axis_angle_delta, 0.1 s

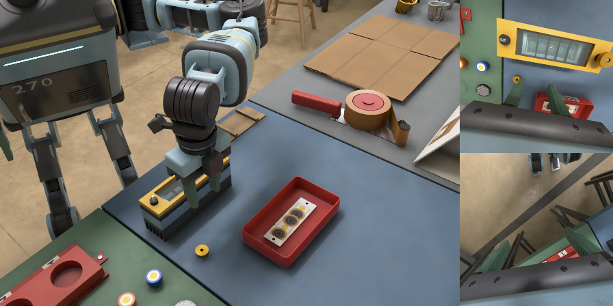R 394 -177 157, 0 0 -100, 0 100 0, 110. L 613 200 104, -1 0 -100, -37 93 0, 45. Base. Camera 1181 37 715, -70 27 -66, 40 91 -5

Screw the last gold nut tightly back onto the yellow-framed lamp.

right position: 0.0 0.0 0.0; rotation: 0.97 0.24 -0.01 0.1
left position: 3.2 -2.0 -1.5; rotation: 0.02 -0.03 1.00 16.0
base: 0.0 0.0 0.0
